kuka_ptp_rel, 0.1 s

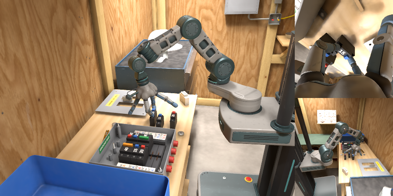R joints 45 -65 31 95 -12 66 123, 503 39 68, -24 1 -97, -4 -100 0, 39, tips 0 -28 156, 122 0 140, 0 29 156, -121 0 140. Torso joints 563. Base. Camera 331 1069 704, 17 -87 -47, -99 -16 -6

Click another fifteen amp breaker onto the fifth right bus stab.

PTP_REL {A1 -0.21, A2 0.33, A3 -0.81, A4 -0.16, A5 -0.43, A6 0.96, A7 0.37}
GRIP(23.0)
SET_index({index_x -1.5, index_y 0.0, index_z 1.3})
SET_ring({ring_x 1.8, ring_y 0.0, ring_z 1.0})
